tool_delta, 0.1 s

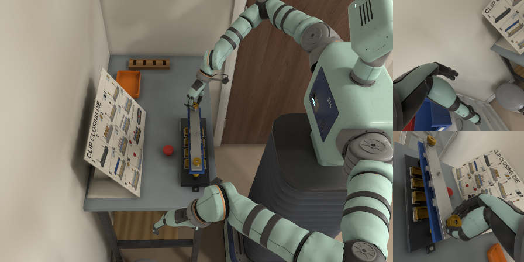R 48 1058 957, 2 100 0, -75 1 -66, 21, tips 12 22 104, 20 55 106, 5 56 105. L -6 872 358, 0 100 0, 100 0 3, 81, tips 13 10 103, 18 -89 104, 3 -90 105. Base. Camera 1195, 4 79 61, 100 -5 0

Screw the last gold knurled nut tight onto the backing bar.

R500499501500500548485t502516495i498490497m499491497 L502501499500500500500 B500500500
